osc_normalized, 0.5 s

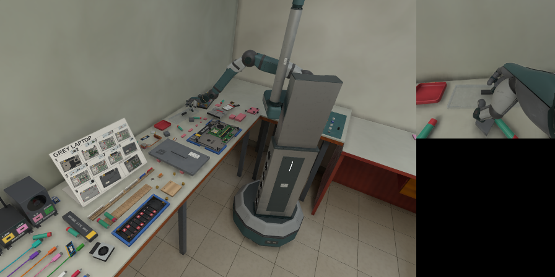R 261 705 892, -31 54 -79, 84 55 4, 26, tips 16 18 106, 16 76 107, 6 44 74. Base. Camera -1272 509 1737, 81 2 -58, 6 -100 5

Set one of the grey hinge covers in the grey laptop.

[-0.010, -0.032, -0.001, -0.164, -0.321, 0.283, 0.40, 0.001, -0.010, -0.003, 0.000, 0.007, 0.000, 0.000, 0.000, 0.000, -0.001, 0.000, 0.001]
